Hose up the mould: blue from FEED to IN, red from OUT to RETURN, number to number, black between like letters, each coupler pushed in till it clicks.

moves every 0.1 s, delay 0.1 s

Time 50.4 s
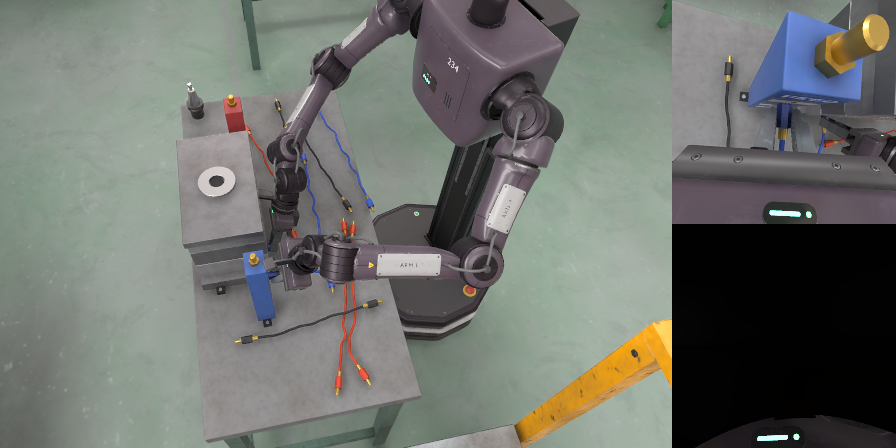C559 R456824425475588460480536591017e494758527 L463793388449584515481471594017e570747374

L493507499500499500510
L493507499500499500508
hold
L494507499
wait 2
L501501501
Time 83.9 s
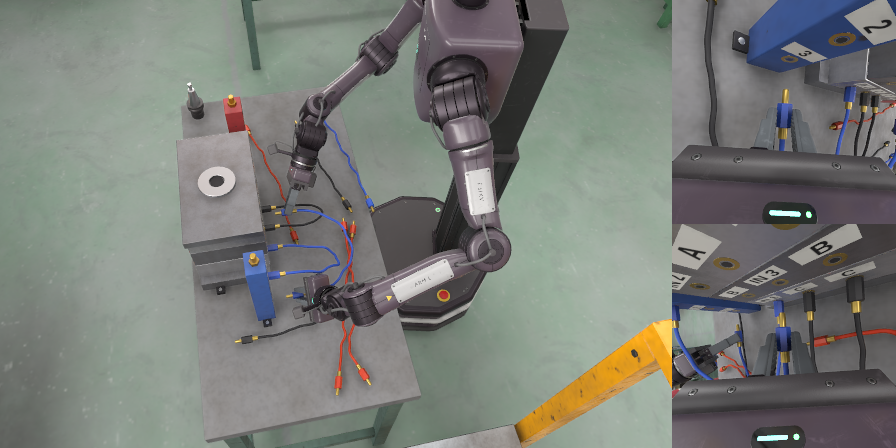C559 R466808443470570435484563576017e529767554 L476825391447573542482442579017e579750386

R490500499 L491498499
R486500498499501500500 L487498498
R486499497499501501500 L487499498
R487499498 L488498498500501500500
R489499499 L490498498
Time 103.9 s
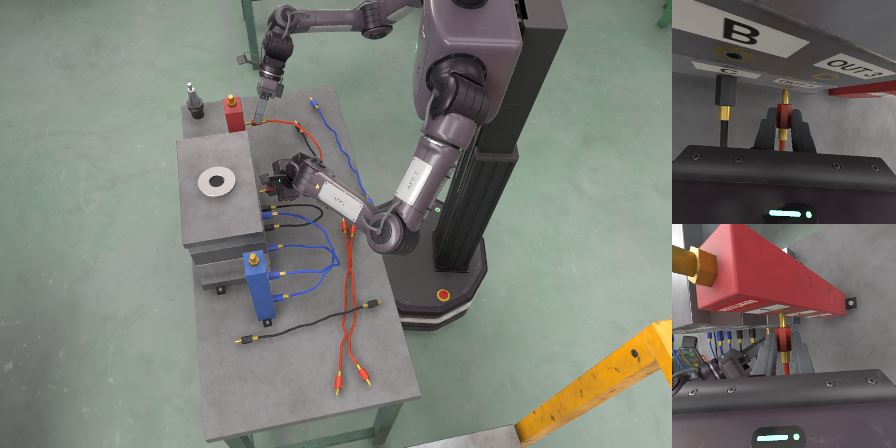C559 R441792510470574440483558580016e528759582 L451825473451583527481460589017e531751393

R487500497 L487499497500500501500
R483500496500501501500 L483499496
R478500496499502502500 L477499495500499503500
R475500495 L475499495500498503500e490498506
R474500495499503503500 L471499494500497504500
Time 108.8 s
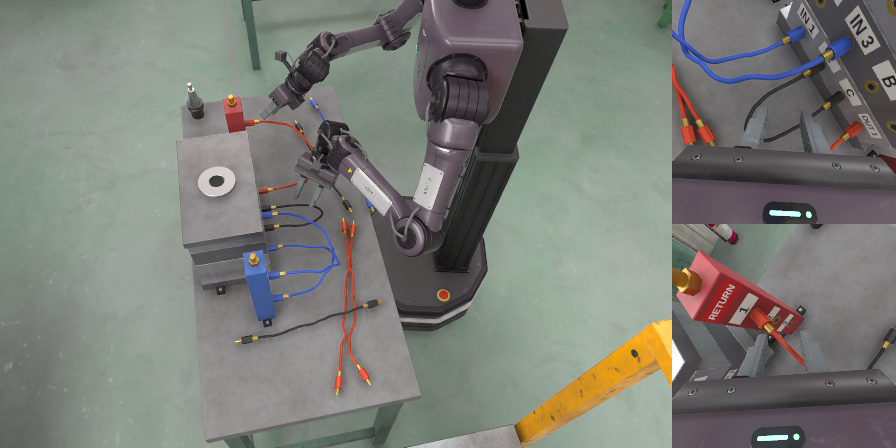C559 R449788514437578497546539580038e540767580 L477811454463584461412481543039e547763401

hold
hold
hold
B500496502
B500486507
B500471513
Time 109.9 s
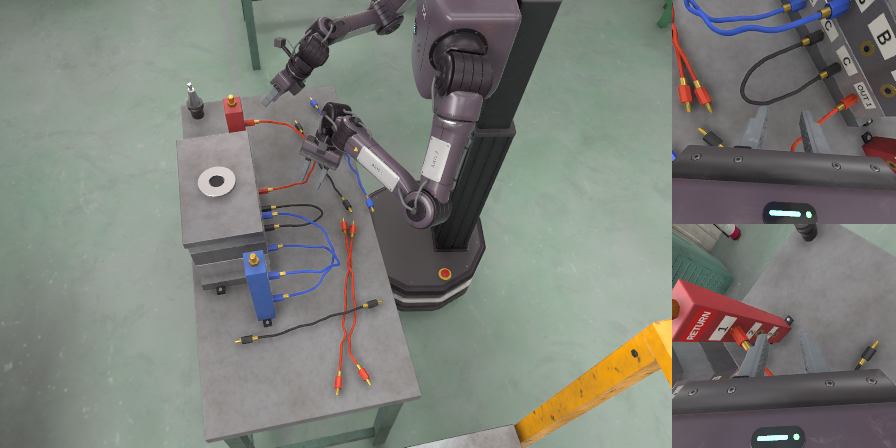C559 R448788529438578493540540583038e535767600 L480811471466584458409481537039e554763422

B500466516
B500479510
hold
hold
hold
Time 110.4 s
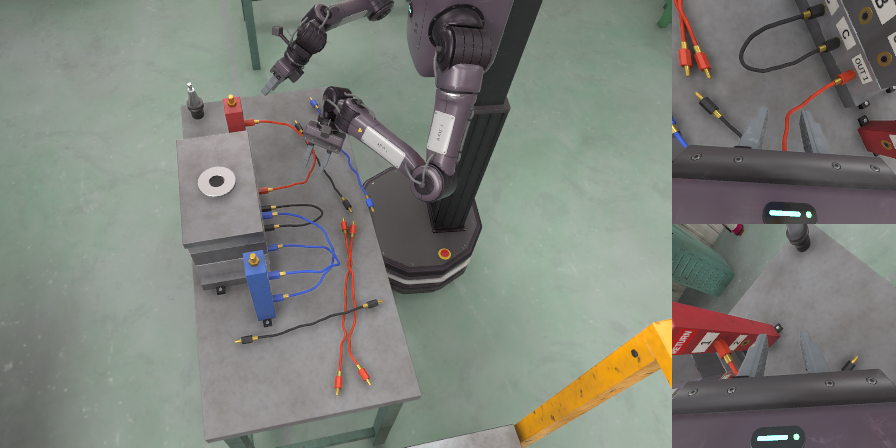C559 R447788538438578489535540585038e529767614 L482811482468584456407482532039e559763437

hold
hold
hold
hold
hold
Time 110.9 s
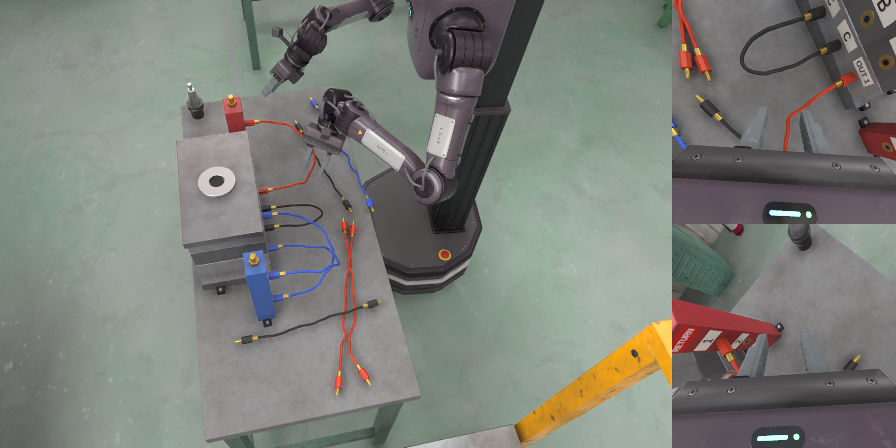C559 R447788537438578489535539585038e529767613 L482811481468584456407481532039e558763437

hold
R505511503502505497500 L508504496501494498500
R510524508504511494500 L517510492502486497500
R515534510506516492500 L524514488502480495500
R519540512507520490500 L527516486503476494500
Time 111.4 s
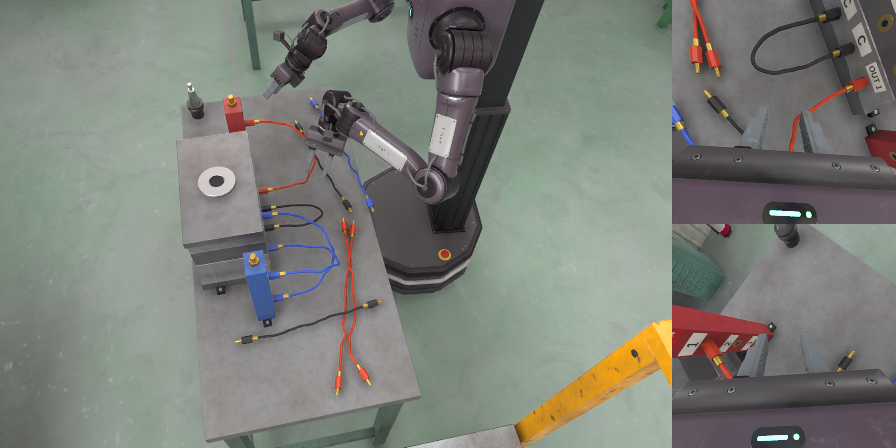C559 R449794539441581497544535583038e529767613 L485814479475586455404483522039e561764438

R522543512507522488500 L529517486503474494500
R524542511507522488500 L530516487503474494500
R527540509507522488500 L529515488503474495500
R527536508506522489500 L527514490503475496500
R523529505504519491500 L522511494503480496500
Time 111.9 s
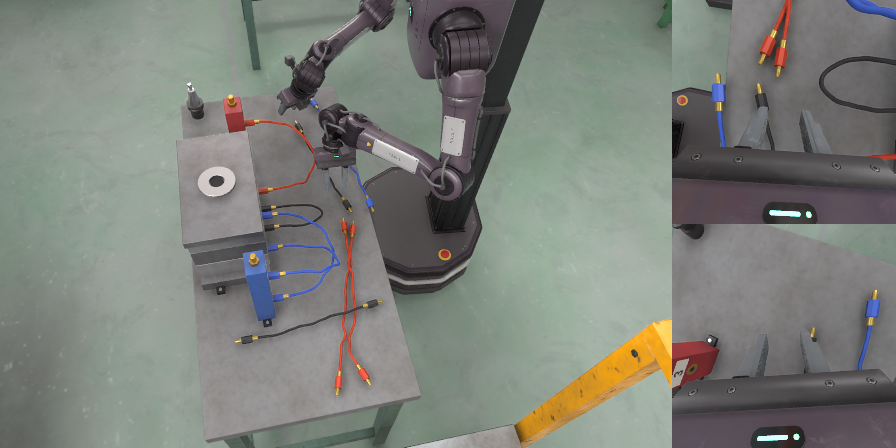C559 R461817545465589528579511560038e530770604 L501823472507590456404495473039e572769445

R517521502503514493500 L516507497502485497500
R509510500501507496500 L509503499501491499500
R503502500500502499500
hold
L500499500
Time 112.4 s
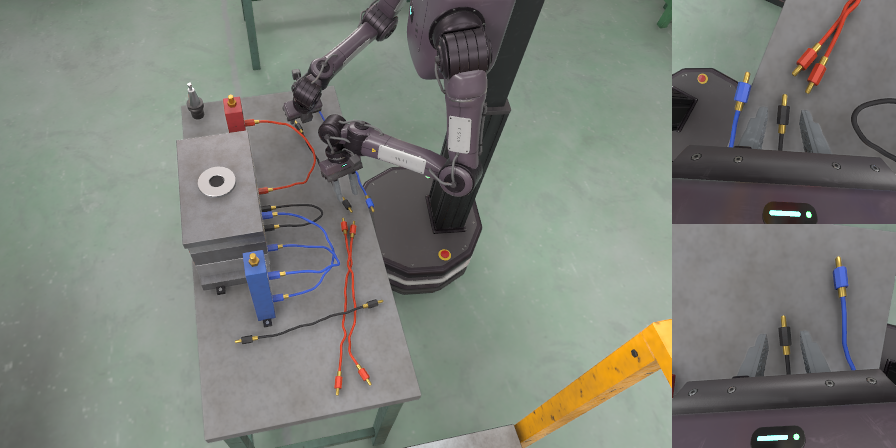C559 R468826546483591539591499542038e532771597 L508827470521591463413500450039e578770450

hold
hold
R500500501
R499500502
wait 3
R502507500 L500507501
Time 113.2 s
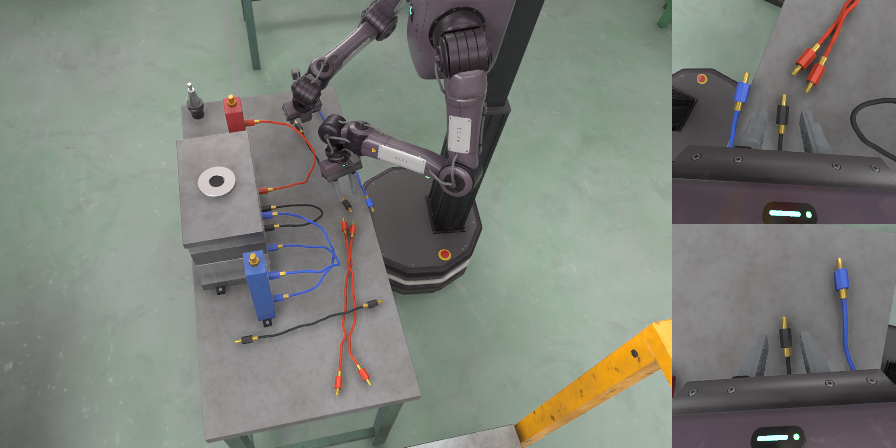C559 R468826546483591538591500542038e532771597 L508826470521591463413500451039e577770450

R502516500 L500516502
R501520500500499501500 L501519502
R501519501 L501519501500501500500
R501515501 L501516501
R501511500 L501511501
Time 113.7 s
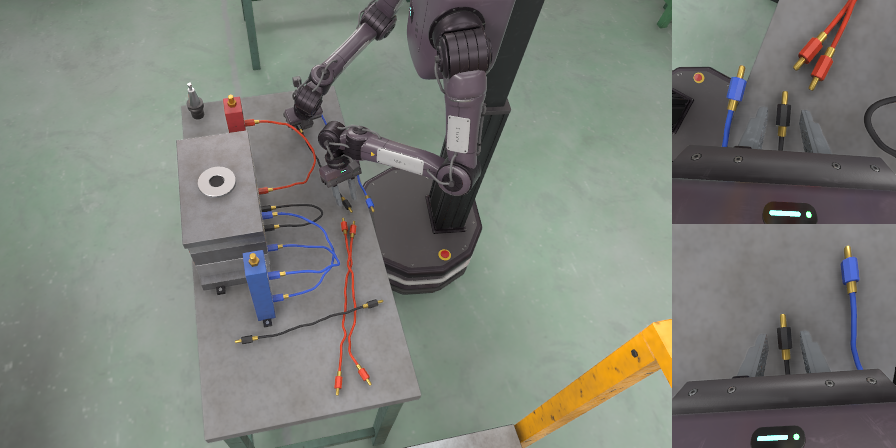C559 R468835546482590539590500543038e531771597 L508835470521591463413500451039e577771451

L500505501
R501501500
hold
R501499501500500500462 L501499500500500500462
hold
hold
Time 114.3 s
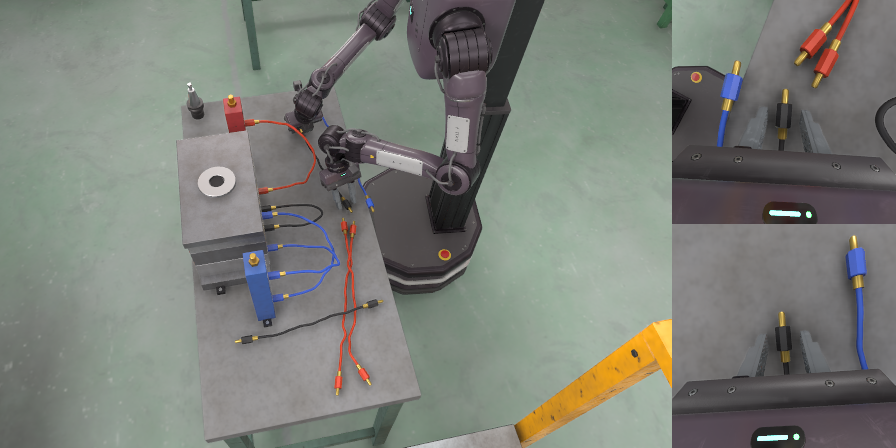C559 R468838546481590538590500543038e530771597 L508838470521591463413500451039e576771451

hold
hold
hold
hold
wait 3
R501491501500499500500 L501491501500501500500
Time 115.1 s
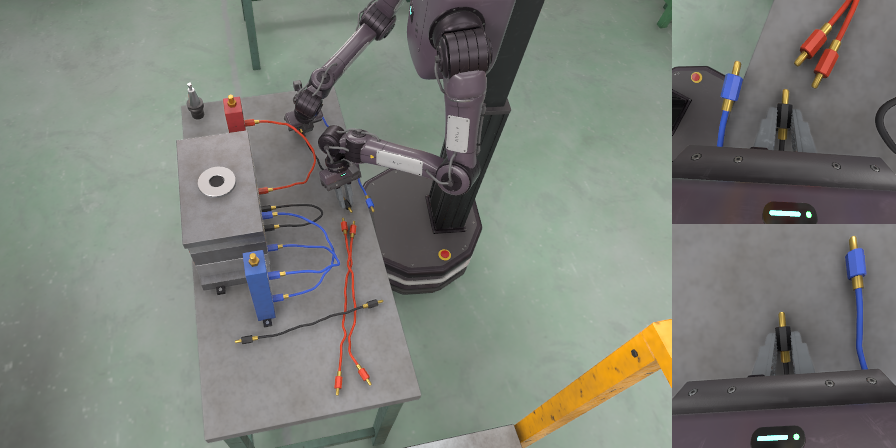C559 R468838546482590538590500543017e530771597 L508838470521591463413500451017e576771451

R503482502500497500500 L502482502500503500500
R506473505499492500500 L504474505500510500500
R509467510500487499500 L504468512500517501500e503495489
R506462518500485498500e518503516 L499466523500523502500e496496490
R503461523500484498500e522504514 L493467533500527503500e486498492
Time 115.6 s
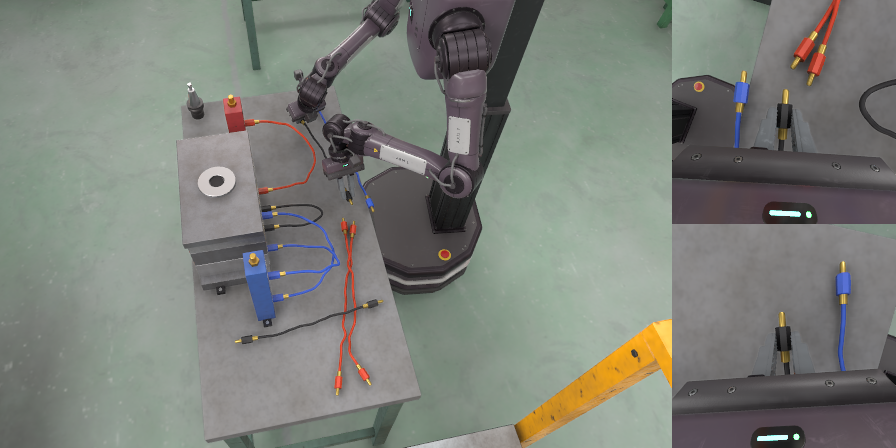C559 R470827549478591536585500553017e534771603 L509827473514591461406499465017e578769447

R501462525500484498500e523504511 L489468541501528504500e479500497
R501463524500485499500e523503506 L487468546502528505500e476502503
R502463522500486499500e523503503 L487468550502528506500e475504508
R503464521501486500500e523503499 L488469551503527507500
R504466520501486500500e522504496 L489469550503526508500
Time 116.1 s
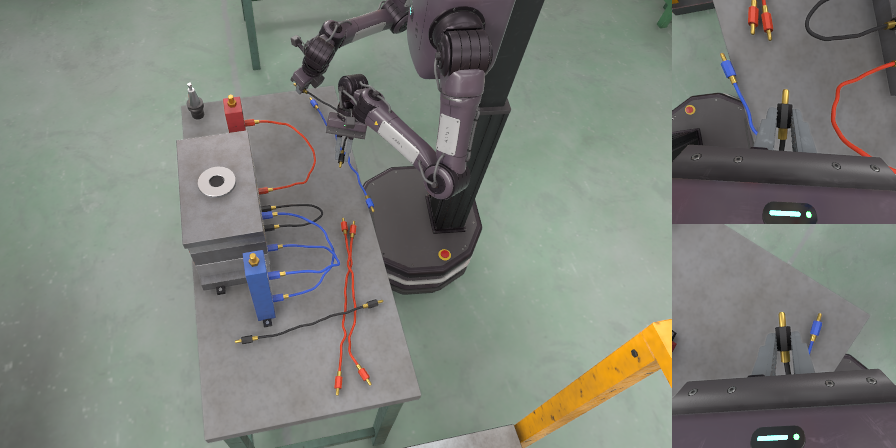C559 R471805561471592527565498576017e547773609 L502809495484591462402491518017e567769446

R504468518500487500500e521504493 L491471548503524507500
R504475515500490501500e517503492 L494477538502519506500
R503482511501493501500 L496483527502513505500
R502491505 L498491514502507502500
R501497500500499500500
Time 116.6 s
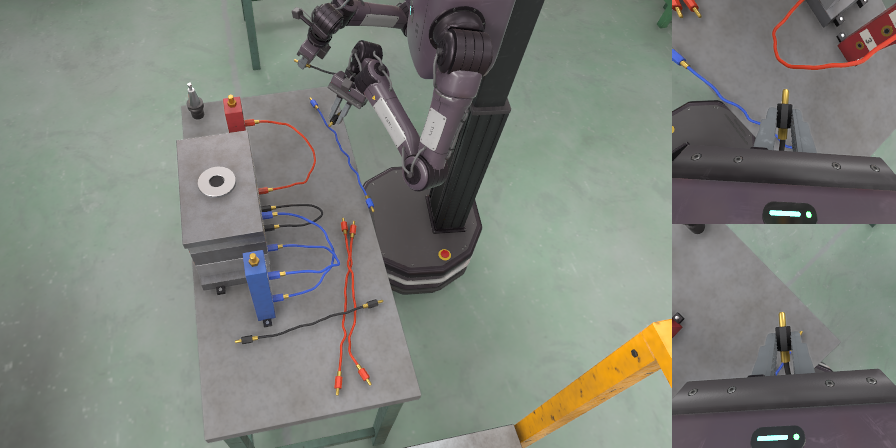C559 R472790571464591521546498589017e558775606 L497795518460589477419478554017e555771452

hold
hold
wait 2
R501500499
R502500498
hold
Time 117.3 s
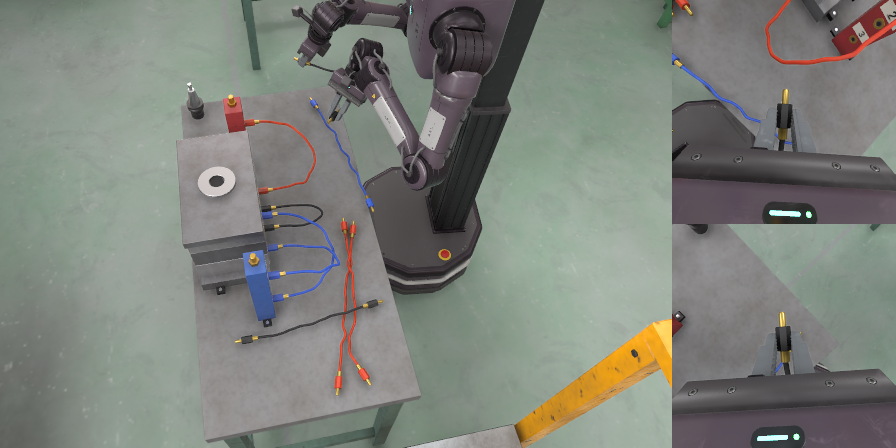C559 R472790571464591521545498589017e559775606 L497795519460589478420478555017e555771453

hold
R501499500
hold
B500502500
B501508501
B502517502
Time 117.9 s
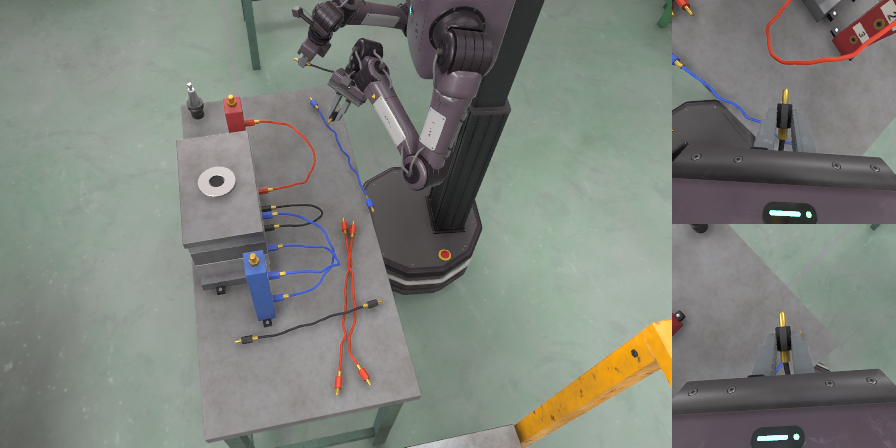C559 R472790571464591521545498589017e559775605 L497795518460589478420478555017e555771453

B503526504
B504534505
B504541506
B505548507
B506554508
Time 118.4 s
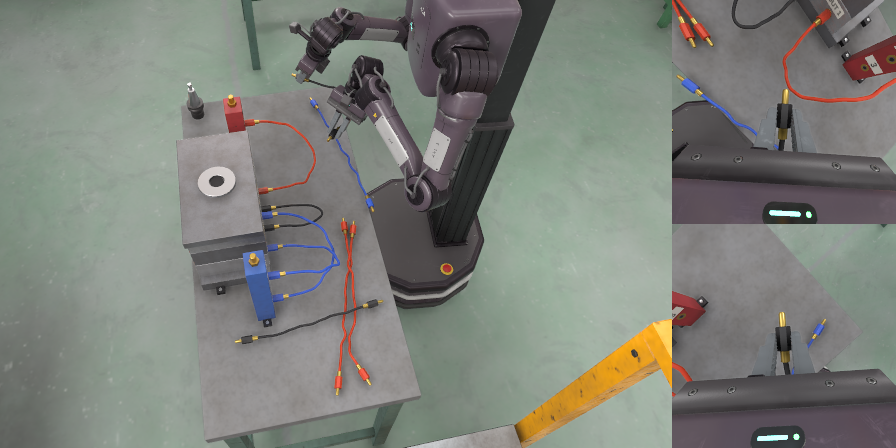C559 R471790550464591520544498590017e557775590 L497795499461589477419478554017e556771436

B506558509
L501499499 B506561509
B506564509
B507566509
B507566510
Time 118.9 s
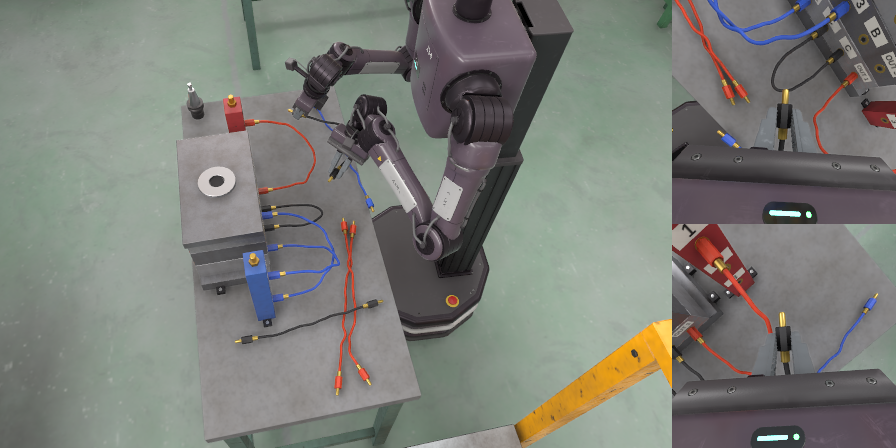C559 R471790513463591519541498591017e555775556 L498795462461589476417478551017e559771403

B507565510
B506563509
B506560509
B506555508
B506549507
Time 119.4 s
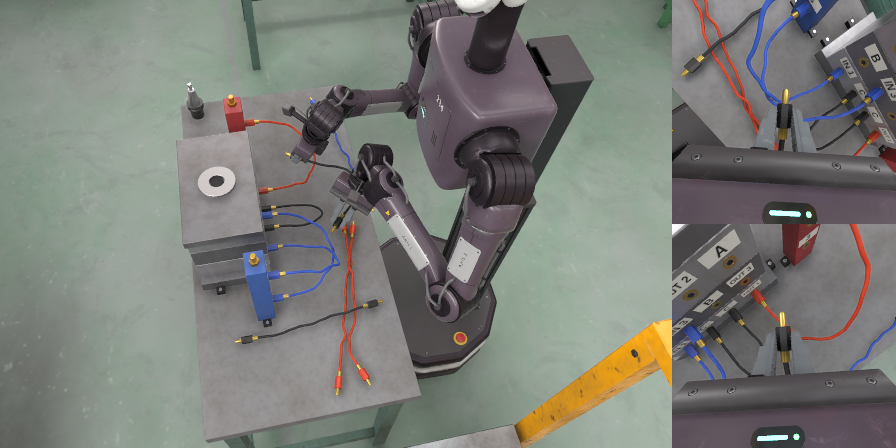C559 R472790473462591518537497593017e555775519 L501795423462589475415478548017e564771366

B505543506
B504537506
B503529505
B502520503
B501512501
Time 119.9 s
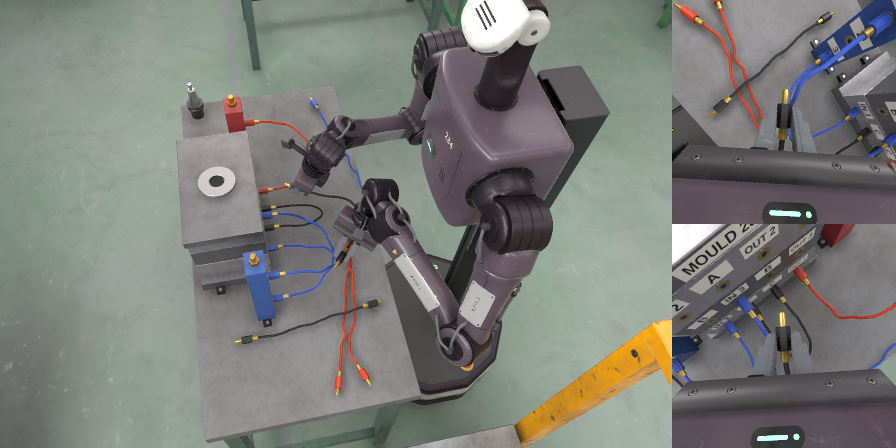C559 R473790449462591517535497594017e555775495 L503795400463589474414478546017e568771343

hold
hold
hold
hold
hold
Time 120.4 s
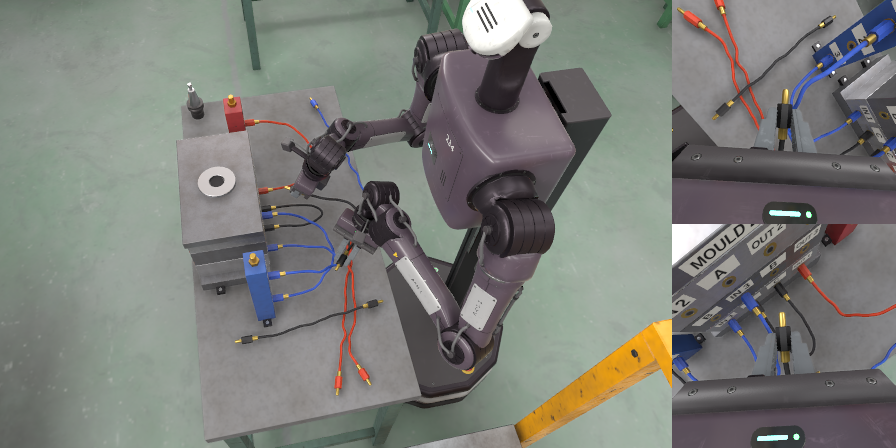C559 R473790448462591517535498594017e555775492 L503795400463589474414478546017e568771340

R499501502500496499500 L495496510500506502500
R497505506499491499500 L487493523499513504500
R494510511498487499500 L476498534499520505500
R491513513499484499500 L468507539499525505500
R489517513499482499500 L462517536498527503500
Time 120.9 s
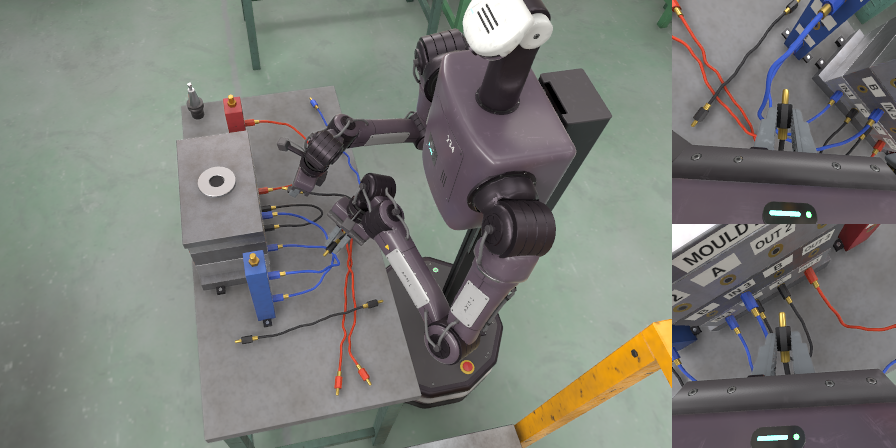C559 R471792451462592511523498597017e560775491 L497794408454587480425475561017e561770343

R488520513499482500500 L459524531498528500500
R489523512498482502500 L460526526498528497500
R490524511498483503500 L464523522498527496500
R493520509498487503500 L473516517498522496500
R495514506498490503500 L482510511498516496500e488498516
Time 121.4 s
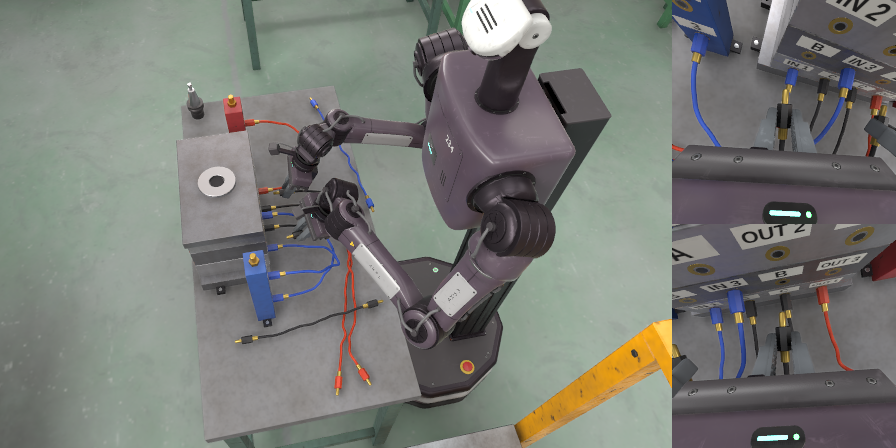C559 R464806458460591493486501599017e568775484 L473807425452588503470480593017e549768350

R498507502 L491504505499509498500e491498509
Le497499503
hold
hold
L501500500
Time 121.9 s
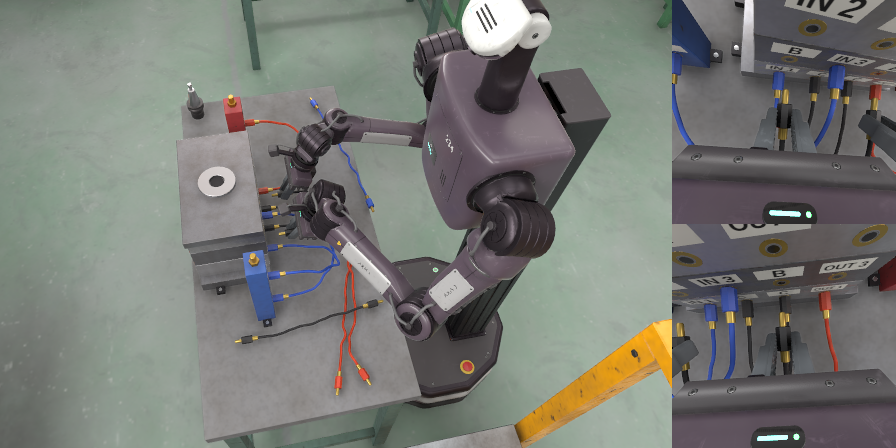C559 R463809459458590489480502598017e568775484 L470809427455589507480482596017e546768354

R501499500
hold
R501499500
hold
R501499500
hold
R501499500500499500500
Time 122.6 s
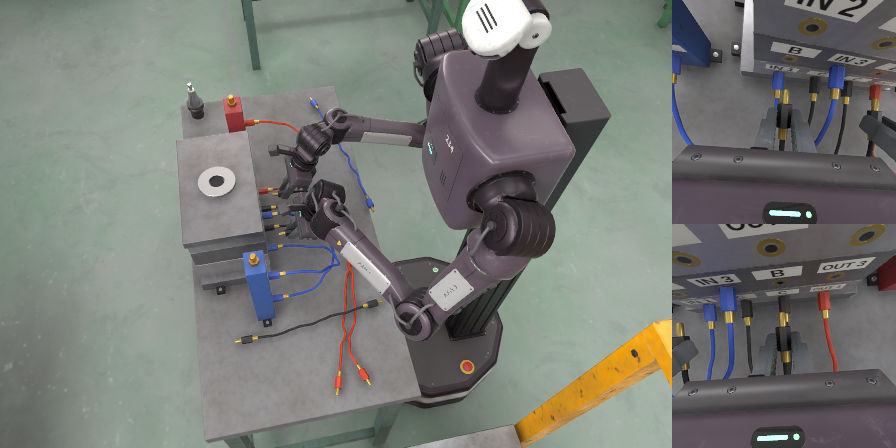C559 R463809460458590489480503598017e568775484 L470809428455589507480482596017e546768354

R497499499 L498499499
R492499497 L492499498
R487499497500500501500 L487498497
R485499497 L485498497
R485498497500500501500 L486498497
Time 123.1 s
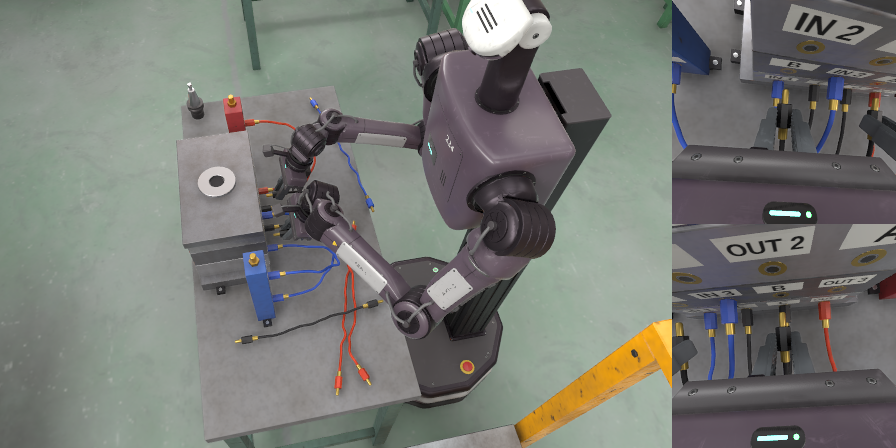C559 R458809459458590489479502598017e565776483 L465809427455589507480482596017e544767355

R488498497 L488498497
R489499497 L489499497
R488499497500500501500 L488499497
R486498497500500502500 L485498496500499501500
R480498496500500503500e481498513 L480498495500499503500
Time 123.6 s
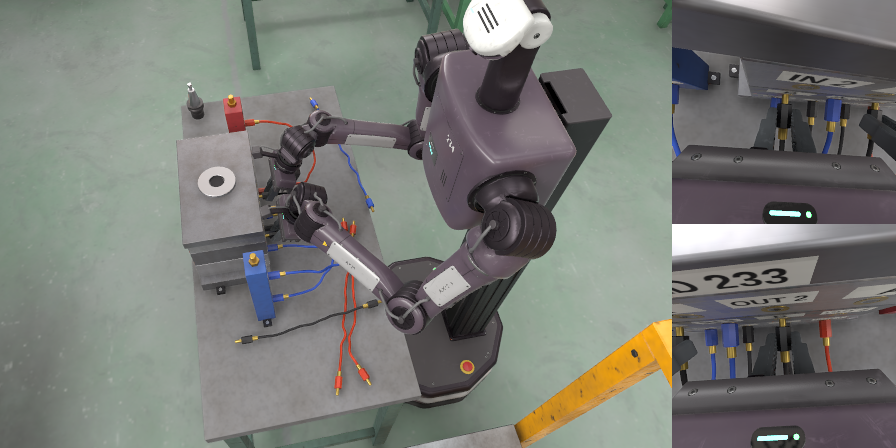C559 R452809458458590489479502598017e558776483 L459809425455589507480482596017e541766357

R477498495499500503500e481498513 L477498494
R474499495498501504500e483498513 L473498494500498504500
R476499495e490498512 L471498494
R478499496e495498512 L471498494
R477499496e496499513 L474498495
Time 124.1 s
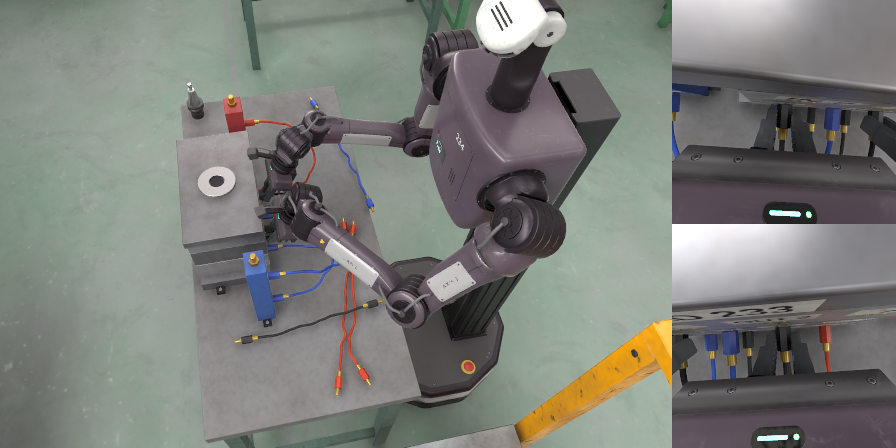C559 R450809457459590490479501598017e552776484 L456809425455589506480483597017e538763358

R473499495498500506500e494498515 L478498495
R477499496 L485498496501499503500
R493504499500500499500 L493504499500500499500 B500500500
R493504499
hold
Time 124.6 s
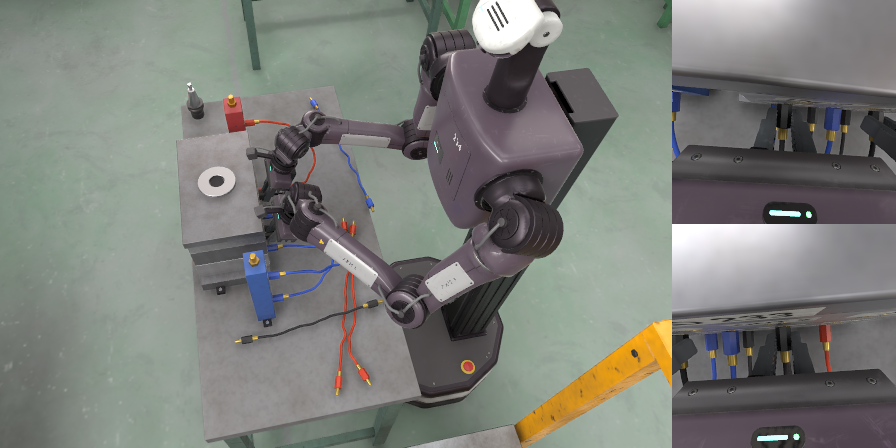C559 R450809457460591490479501598017e552776482 L457809425456590506480484597017e538764359

hold
hold
R499505499499500502500 L499504500501499501500
R504505501498500503500 L504504501502499501500
R506504501498500502500 L506503501
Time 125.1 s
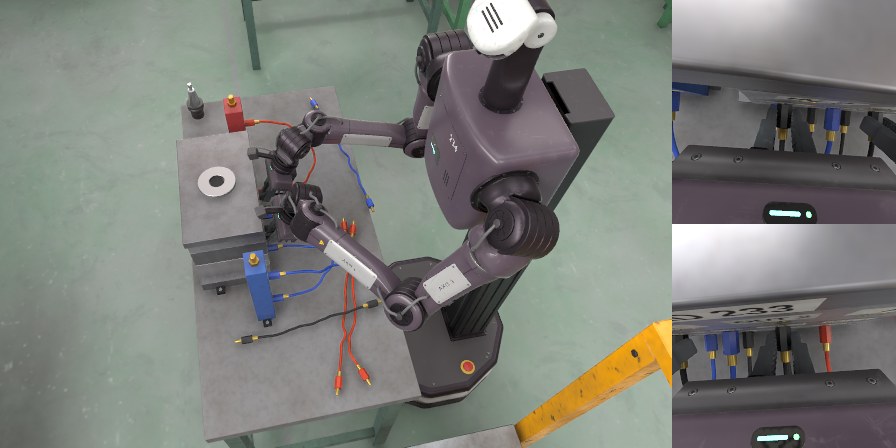C559 R450809457457590489479502598017e554776484 L456809425455589506479483596017e539764358

L506503501501500500500
hold
hold
R506504501500500500522 L506503501500500498522
R506504501
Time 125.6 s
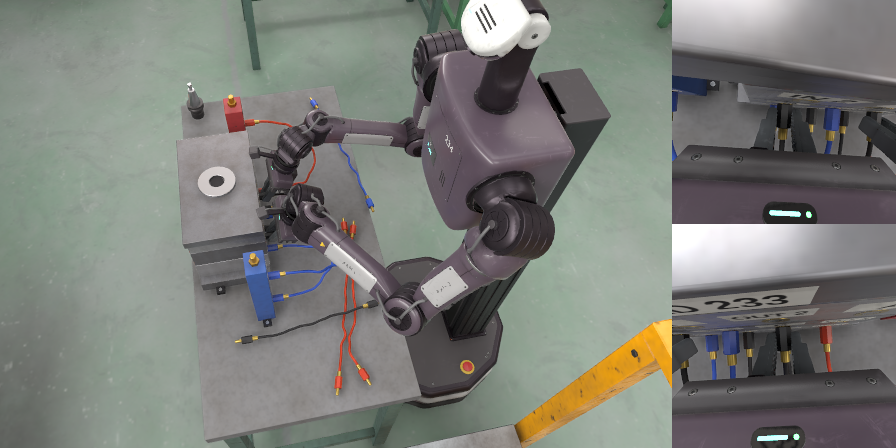C559 R450809457457589488479503598017e556776485 L456809425454588507479481596017e540765356

hold
hold
hold
R500499499500500500500
R500499499 L501500498500500500500
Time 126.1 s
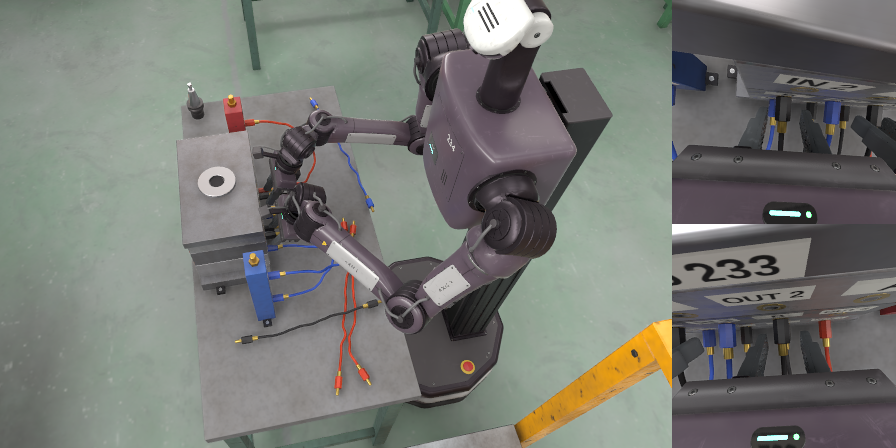C559 R452810458457589488479503598039e558776486 L458809426455589507480482596039e541765357

R504493500500501503500 L504493498499499504500
R509486499499500507500 L509485496499498507500
R512480492498499508500 L514474489498495509500
R512478481498499508500 L516466479498492509500
R510481467499498505500 L515463466498489508500
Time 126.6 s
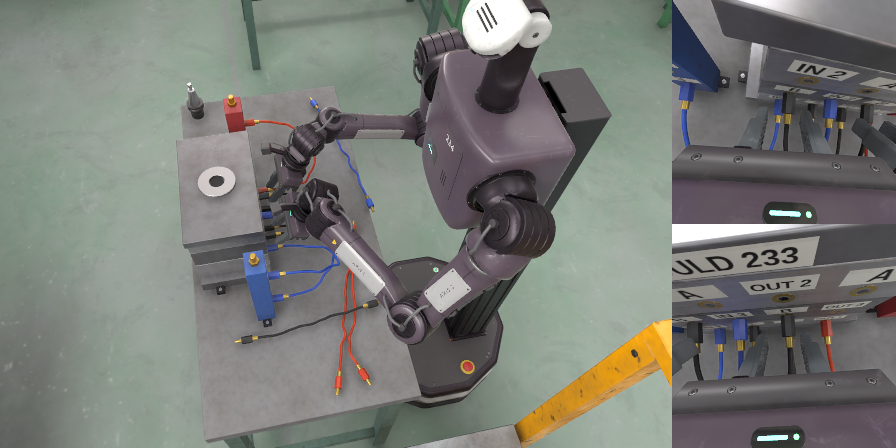C559 R455803455449585486478503598039e563775492 L462801422445584502476482595039e542765351

R508484457499497502500 L514465455497487505500
R510485450499496500500 L514471447497485502500
R514485448500496500500 L515479442497484501500
R517483449500496500500 L515488439497484499500e530507489
R519481452500496500497 L513497438497484498500e531507492
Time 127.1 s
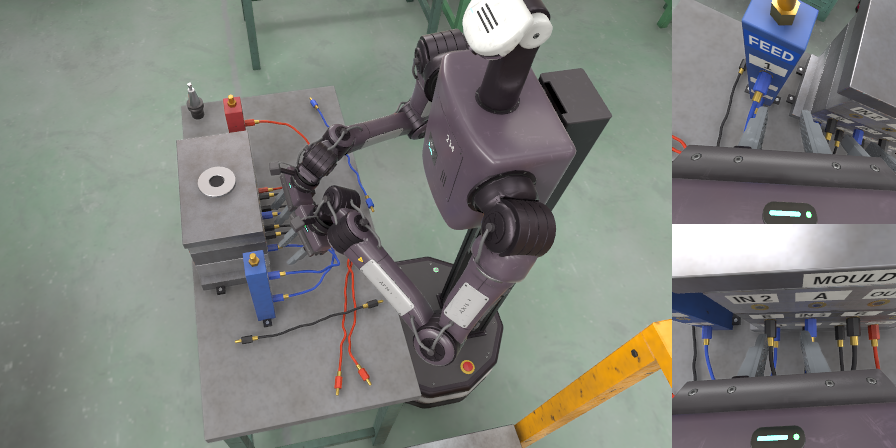C559 R461795430447583482472503596039e555773498 L471786395442580483453484587039e555768341

R520478455500496501500 L512505437498485497500e531504490
R521477459501496501500 L512511437499485496500
R523478461501497500500 L512517439500485495500
R524482462501497500500 L511521441500486495500
R523489462502497500500 L511524443500486495500
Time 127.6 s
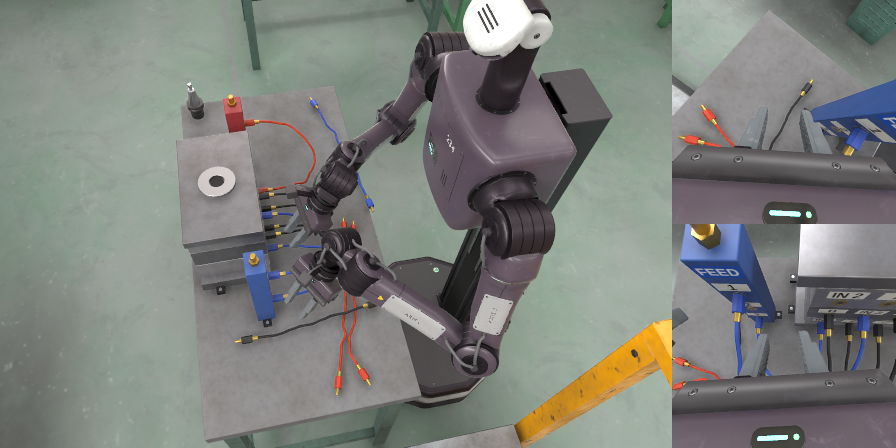C559 R473783407448583480466501594036e539773493 L477791362456583468429490570039e573770337

R523498461504498500500 L511526446501486496500
R522511459504499499500 L512528449502486496500
R521524459504499497500 L513529452502487496500
R518536464504499496500 L514528458501488496500
R514545469503499496500 L514527464501488496500
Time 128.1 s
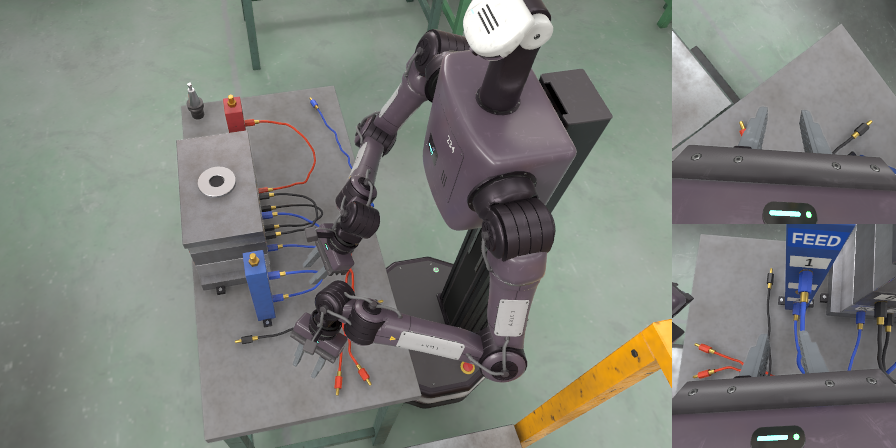C559 R485789384450586485464495593036e525770479 L484807333472588461413494549039e585769334

R508552478502500495500 L514526470502488497500
R503555486500501495500 L514524475502489497500
R499554493498501495500 L512521480501491498500
R496549499496501496500 L511517485500493498500
R496538503496501496500e499500503 L509513489500494498500
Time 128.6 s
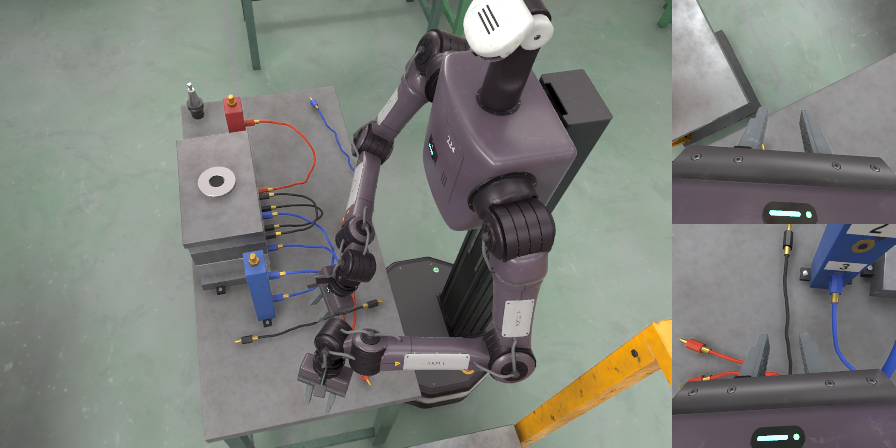C559 R487818375457590488465496593036e523768471 L491821317485590460405498531039e588768334

R497526504e499500503 L506508494501496499500
R498513503498500499500e500500501 L503504498500498500500
L502501500
hold
hold
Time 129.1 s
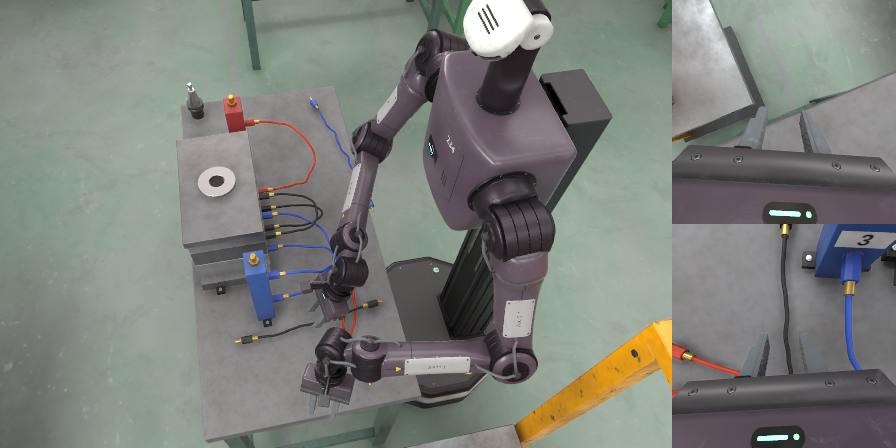C559 R486828376460590485465500594036e522768472 L494824315489591459403499526039e589768333

hold
hold
L501498501
hold
hold
L500499501
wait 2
R499505501502502494500
R497512501504503489500
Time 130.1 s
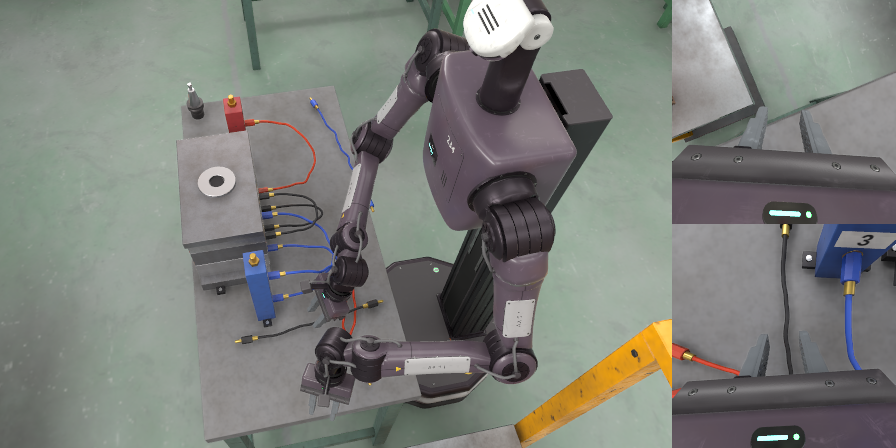C559 R486828376460590485465500594036e522768472 L493824315489591459403500526039e589768333

R499517501504503489500 L501499501
R500518502502502493500
R500515502501501497500
R500512502500500499500
R500506501
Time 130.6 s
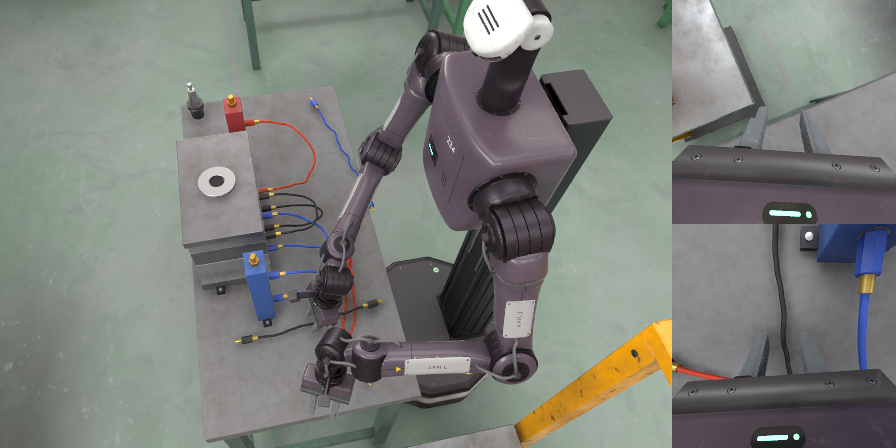C559 R485836376474596492469500595036e528770464 L493824315489591459403500526039e589768333

hold
hold
R501499501500500500471
hold
hold
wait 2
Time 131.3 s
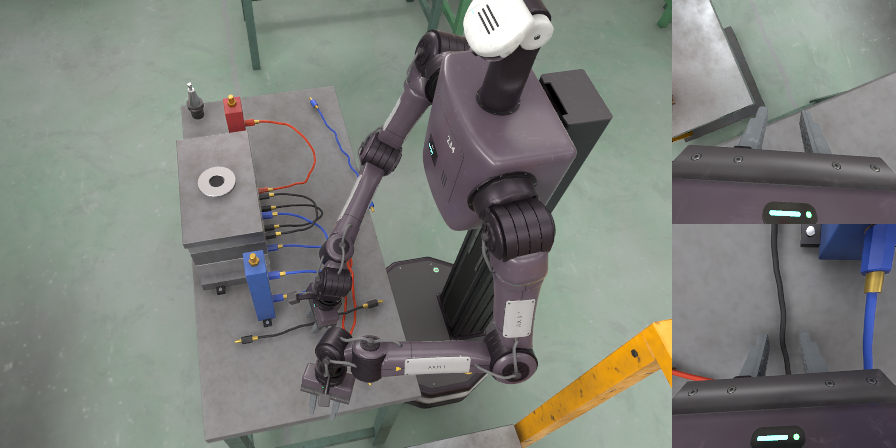C559 R485838376474596492469500595034e528770464 L494824315489591459403500526039e589768333

hold
hold
R501499501500500500497
hold
hold
R503489501500500501505 L499499501500496500500
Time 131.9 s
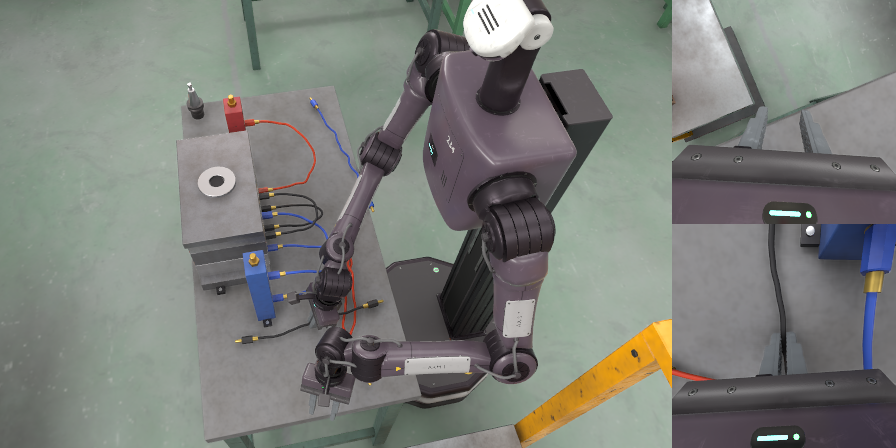C559 R485838376474596492469500595006e528770464 L493824315489591459403500526039e589768333

R505477501 L497499501500492500500
R507466501499500501500 L495499502500489500500
R509459501499499502500 L494500503500486500500
R511456501 L494500502500485500500
R512456501500499502500 L493500501500483500500
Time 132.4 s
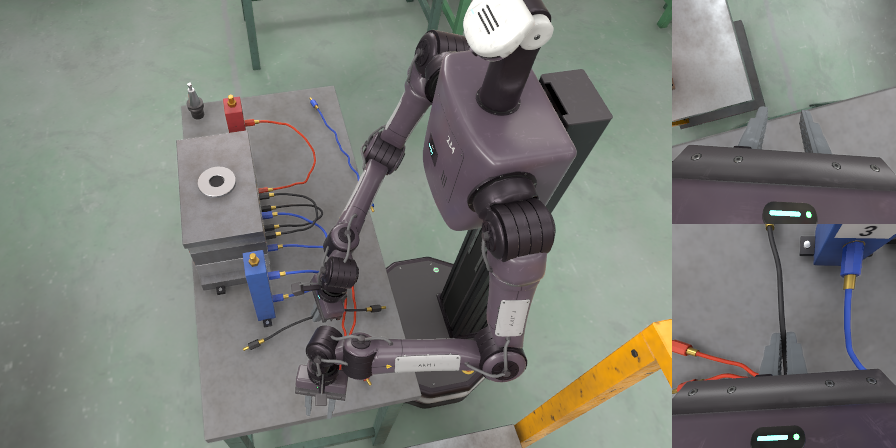C559 R487824376472596490468500595006e531771467 L491824315496591458400500509039e583769335

R515458502499499503500 L492500502500480500500
R518462503499499503500 L490500503500478500500
R521465504500499503500 L489500503500475500500
R523468504499499503500 L489500502500474500500
R520474504499499502500 L490500502500478500500
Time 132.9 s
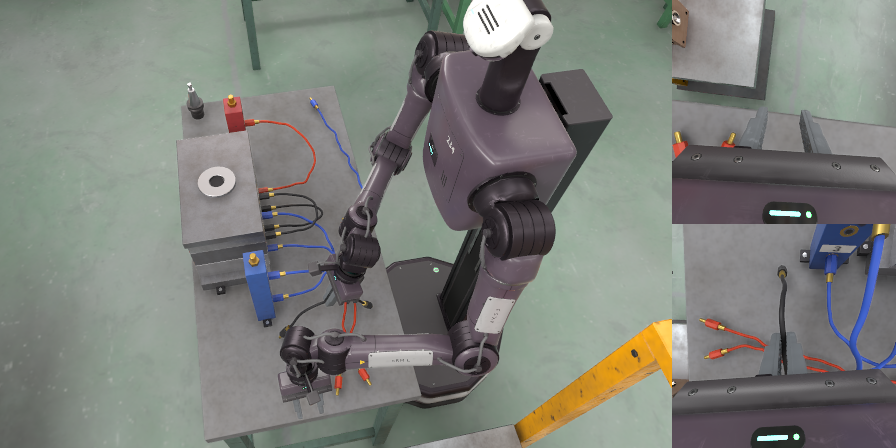C559 R496802377468594489466500594006e535773467 L486825316513591460405500469039e569770338

R516481504500499502500 L493499502499483500500
R509489502500499501500 L497499502499491500500
R503496501
hold
hold
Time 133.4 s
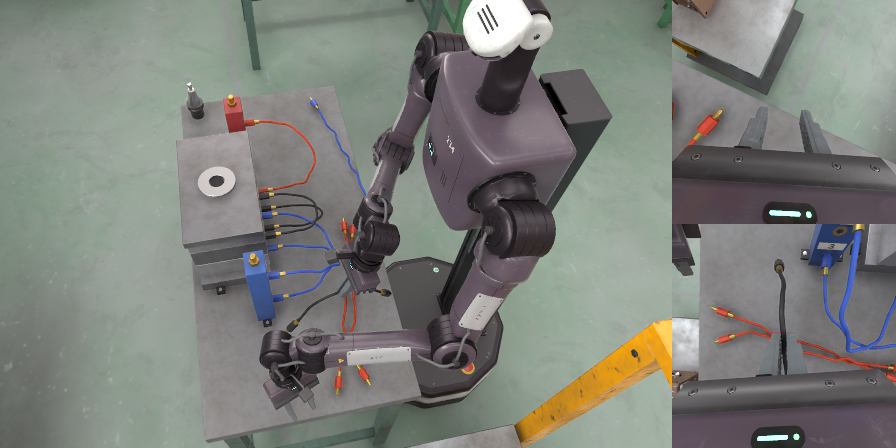C559 R503794378466593487465500594006e537773468 L483825316523590464416500446039e560769340

hold
hold
hold
B497498500
B487494500
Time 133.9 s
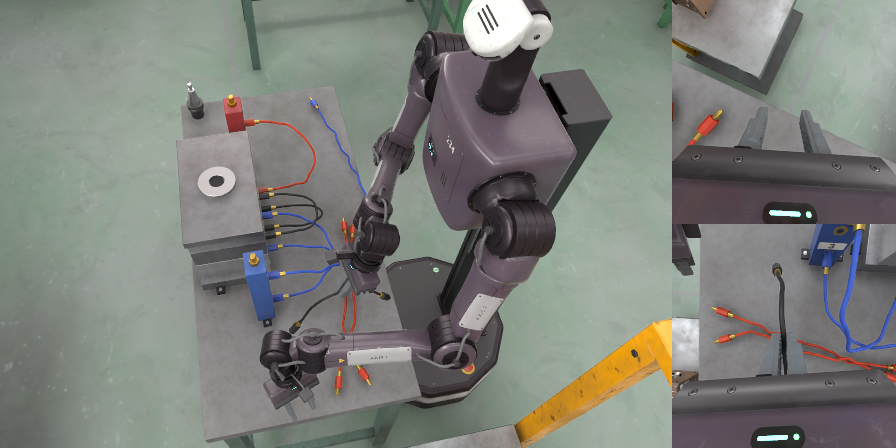C559 R503794378466593487465500594006e537773468 L483825316523591464416500446039e560769340

B474488500
L504496503500500501500 B462482500
R505497503499500501500 B454478500
B449476500
B448476501
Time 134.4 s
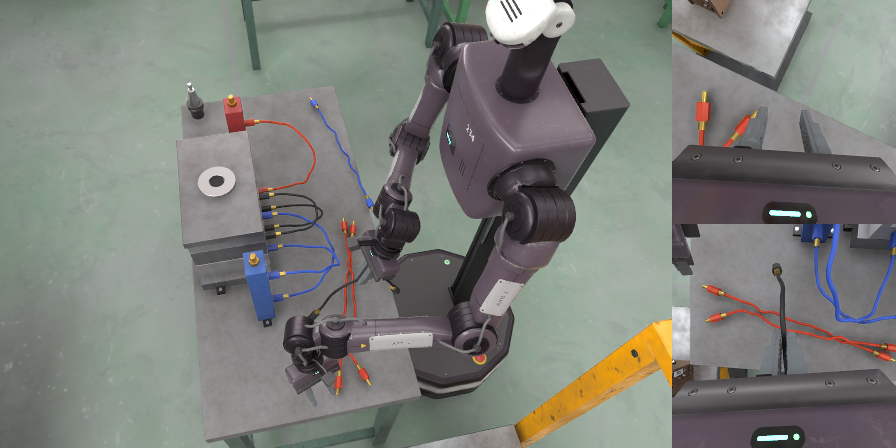C559 R517794389465593487465500594006e551773479 L497825327523591465416500446039e575769350

B452478501
B460481500
B471486500
B483492500
R499500500
